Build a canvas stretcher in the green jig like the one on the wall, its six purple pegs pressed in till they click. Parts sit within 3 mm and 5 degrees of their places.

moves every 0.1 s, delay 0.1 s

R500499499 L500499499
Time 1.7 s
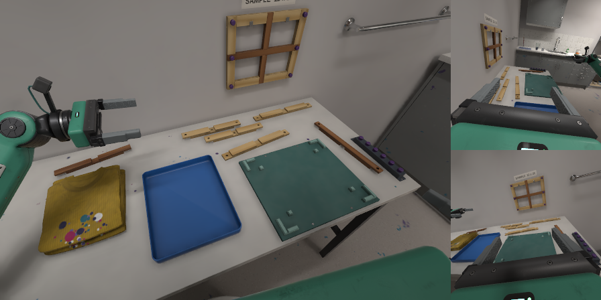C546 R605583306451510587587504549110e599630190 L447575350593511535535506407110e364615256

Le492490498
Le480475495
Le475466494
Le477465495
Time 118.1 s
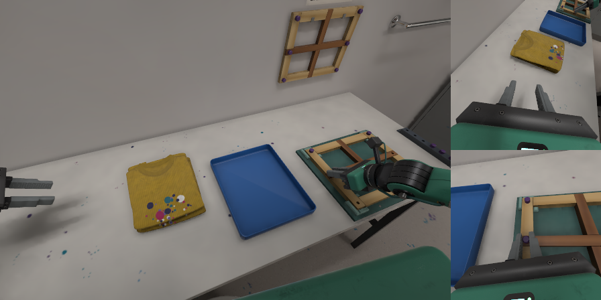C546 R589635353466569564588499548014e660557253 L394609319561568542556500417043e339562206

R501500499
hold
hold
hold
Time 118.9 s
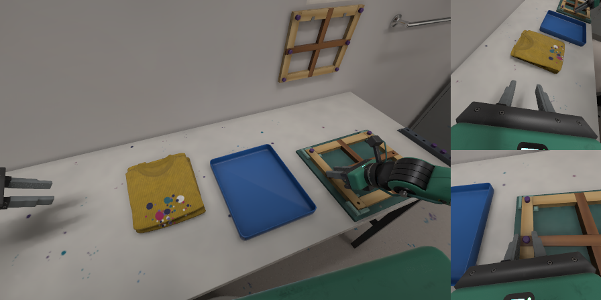C546 R588635352466571562588500548025e660557252 L393609318561568542556500417043e339562205

hold
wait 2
R500492499
R500484499
R500483499
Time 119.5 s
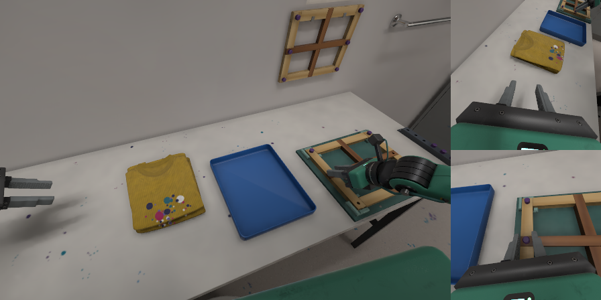C546 R588632352466571562588500548025e660557251 L393609318561568542556500417043e339562205

R500487499500500500475
R500493499
R500499499
hold
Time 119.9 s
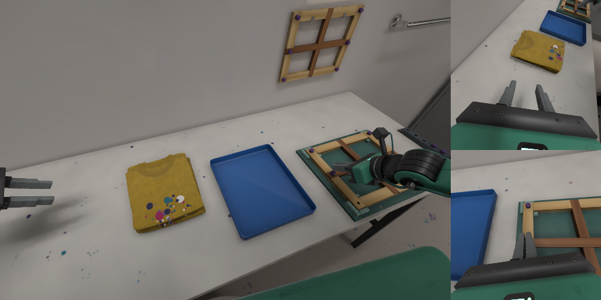C546 R588628352467571562588500548000e660556249 L393609318561568542556500417043e339562205

hold
hold
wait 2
R500503499
R500506499
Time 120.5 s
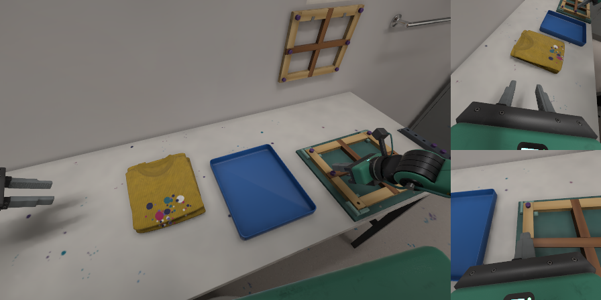C546 R588629352466571562588500548000e660556250 L393609318561568542556500417043e339562205

R500507499
R500506499
R501507499
R501507500
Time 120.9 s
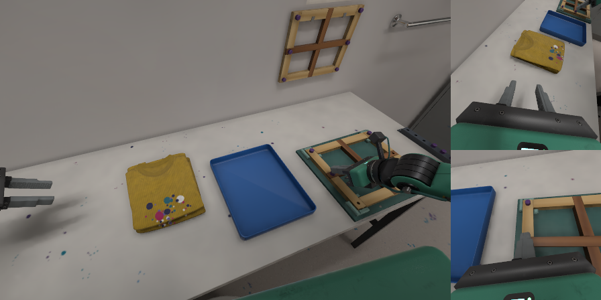C546 R588632352466571562588500548000e660556251 L393609318561568542556500417043e339562205

R501510499
R501513499
R502512500
hold
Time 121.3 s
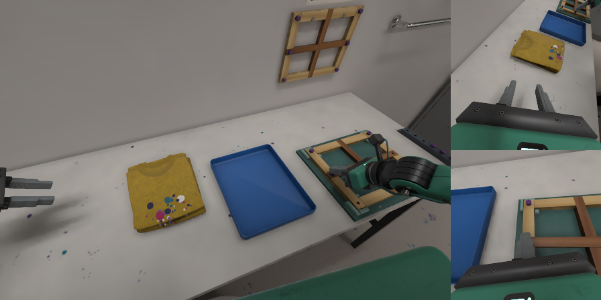C546 R588632353466569564588499548000e660557252 L394609319561568542556500417043e339562206

R503505499
R503498499
R502496500
R500496500499500499500
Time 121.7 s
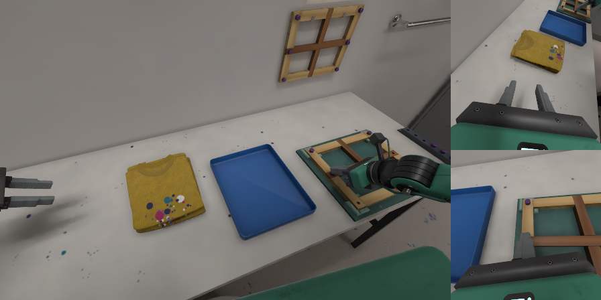C546 R588632352466570563588500548000e660556251 L393609318561568541556500417043e339562205

R500498498
hold
hold
hold
R509490502
